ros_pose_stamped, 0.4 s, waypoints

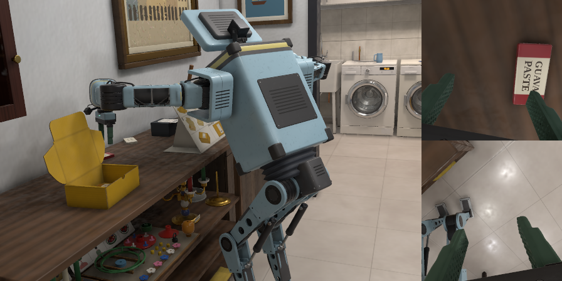R 334 -365 990, -7 -3 -100, 0 -100 3, 59. L 518 451 901, -1 8 -100, 99 -10 -2, 85. Base. Camera -1193 1302 1344, 74 -63 -25, -66 -75 -5
right_pose: {position: {x: 0.3339, y: -0.3647, z: 0.9899}, orientation: {x: 0.999, y: 0.002, z: -0.034, w: 0.014}}
right_gripper: {position: 0.0587}
left_pose: {position: {x: 0.5175, y: 0.4510, z: 0.9012}, orientation: {x: -0.742, y: -0.669, z: -0.025, w: 0.033}}
left_gripper: {position: 0.0850}
base: {forward: 0.0000, left: 0.0000, turn_left: 0.000}

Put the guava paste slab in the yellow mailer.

right_pose: {position: {x: 0.3339, y: -0.3648, z: 0.9900}, orientation: {x: 0.999, y: 0.002, z: -0.035, w: 0.014}}
left_pose: {position: {x: 0.5847, y: 0.4447, z: 0.8964}, orientation: {x: -0.680, y: -0.732, z: -0.028, w: 0.035}}
base: {forward: 0.0001, left: 0.0000, turn_left: 0.000}
